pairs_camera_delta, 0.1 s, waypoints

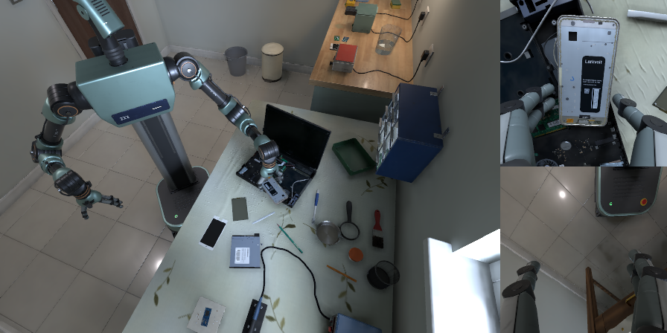R -662 197 1103, 5 59 80, 91 -36 21, 126, tips 0 -75 146, 12 74 147, -12 74 147. L 99 87 1201, 10 66 75, -86 44 -27, 86, tips 0 52 146, 12 -51 147, -12 -51 147. Camera 1804, -5 -59 -80

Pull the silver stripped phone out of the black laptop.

R: position x=+0 y=+0 z=-1 | L: position x=+0 y=+2 z=+3 rotation rx=+0.4 ry=+0.0 rz=+0.0 grip=+1 thumb thumb_x=+0 thumb_y=+0 thumb_z=+0 index index_x=+0 index_y=+0 index_z=+0 middle middle_x=+0 middle_y=+0 middle_z=+0
